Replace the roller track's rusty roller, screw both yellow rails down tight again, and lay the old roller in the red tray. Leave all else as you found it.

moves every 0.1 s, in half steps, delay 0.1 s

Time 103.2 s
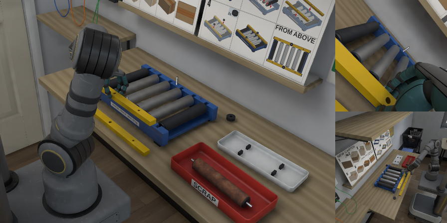C534 R465663513500600498575501566019t513521605i518553606m503554605e467587423

R580494570e461496554
R576492566504498498500e513510551
R582494572
R592500579
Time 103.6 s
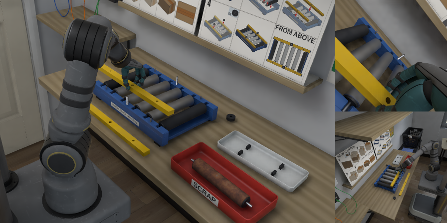C534 R478662525501600497575501566019t513521605i518553606m503554605e461586432

R599504587
R601506589
R601504589
R599502585e558572571
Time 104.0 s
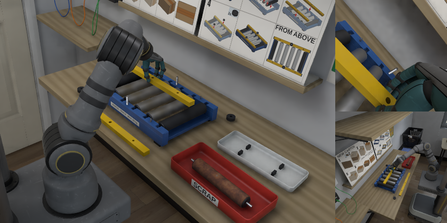C534 R495663539500600497575501566019t513521605i518553606m503554605e476594443

R592502579
R582506570
R563512555
R544516538
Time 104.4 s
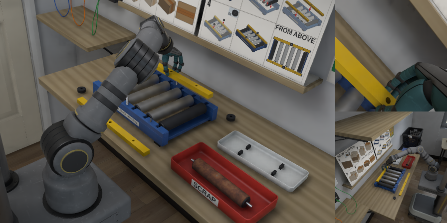C534 R510663552500600497575501566019t513521605i518553606m503554605e484606455

R525512521
hold
hold
Rt502513497i499490497
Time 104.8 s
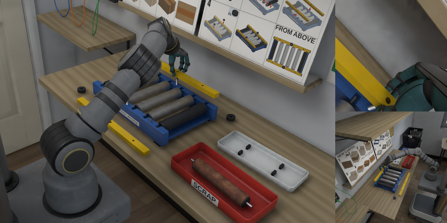C534 R514666556501600498575501566019t513521605i518553606m503554605e486612460

hold
hold
hold
R500496498
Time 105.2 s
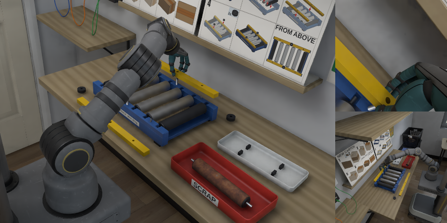C534 R514666556501600498575500566019t513521605i518553606m503554605e486612460

hold
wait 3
R502498496500502500500
R502500496
R502502496
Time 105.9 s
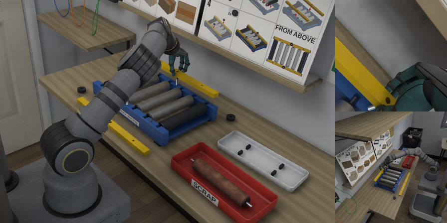C534 R514665556501600498575500566019t513521605i518553606m503554605e486611460

R502504498
R502506498
R502508498
R500510498
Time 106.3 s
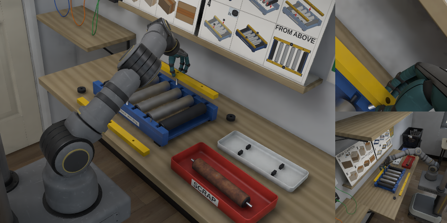C534 R514666556501600498576500565019t513521605i518553606m503554605e486611460

R500512498
R500512500
R500512500
R500510500
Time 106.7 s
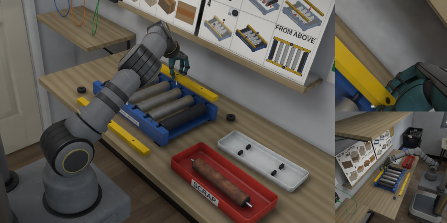C534 R514669556501600498576500565019t513521605i518553606m503554605e486612460

R500510498
R502508498
R502508498
R502506498
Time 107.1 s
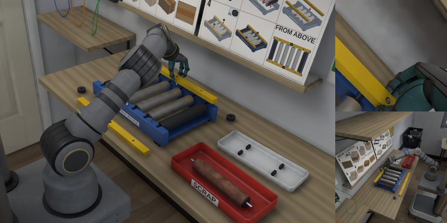C534 R514671556501600498576500565019t513521605i518553606m503554605e486612460

R500506498
R500508500
R500510500
R500512500
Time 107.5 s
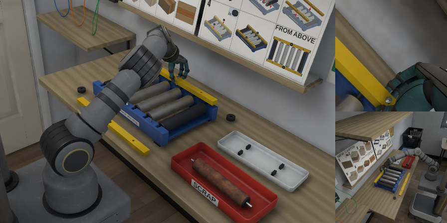C534 R514672556501600498576500565019t513521605i518553606m503554605e486612460

R500510498
R500506498
hold
hold
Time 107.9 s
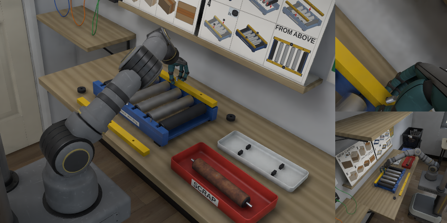C534 R514675556501600498576500565019t513521605i518553606m503554605e486613461

hold
R502500498t500506499i499495499m500498499
Rt500499500i500499500m500499500
Ri500501500m500501500
Rt500499500i500502500m500502500
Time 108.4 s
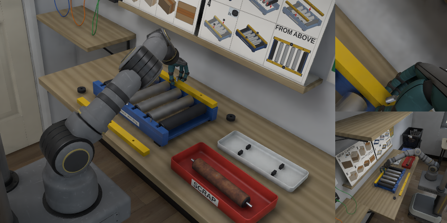C534 R514675556501600498576500565022t513520605i518554606m503554605e486613460

R500496498t500499500i500503500m500503500
R500490500t500498500i500503500m500503500
R500472500t500492499i500510499m500509500
R498454496t500488499i500514499m500513500e498490494
R481440481t500487499i500515499m500514500e495472476
